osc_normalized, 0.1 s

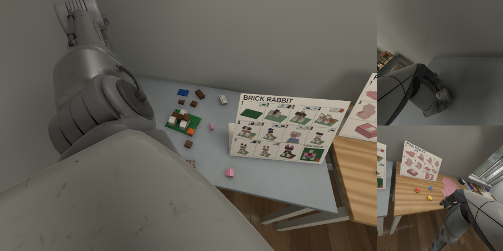R 589 -381 355, 0 0 -100, 100 -2 0, 104, tips 9 -10 133, 25 112 135, 7 113 135, -11 113 131. L 88 710 24, 0 0 -100, 99 13 0, 25, tips 15 -29 134, 25 -70 135, 7 -70 135, -11 -43 68. Base. Head 55 55. Camera 95 61 766, 33 47 -82, 82 -57 0

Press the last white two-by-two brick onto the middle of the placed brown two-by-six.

[0.000, 0.000, 0.000, 0.000, 0.000, 0.000, -1.00, 0.000, 0.000, 0.000, 0.000, 0.000, 0.000, 0.000, 0.000, 0.000, 0.000, 0.000, 0.000, 0.003, -0.005, -0.002, 0.000, 0.000, 0.000, 0.80, 0.000, 0.000, 0.000, 0.000, 0.000, 0.000, 0.000, 0.000, 0.000, 0.000, 0.000, 0.000, 0.000, 0.000, 0.000, 0.000, 0.000]
